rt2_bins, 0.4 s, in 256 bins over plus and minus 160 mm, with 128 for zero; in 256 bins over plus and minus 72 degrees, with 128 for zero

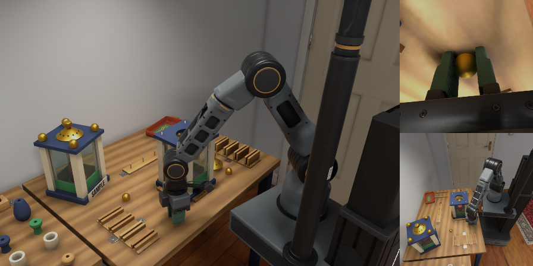R 274 328 793, 0 0 -100, -97 24 0, 25. Base. Camera -392 776 1516, 69 -55 -48, -61 -79 2

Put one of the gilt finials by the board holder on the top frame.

0 118 114 160 128 128 155 253 128 128 128
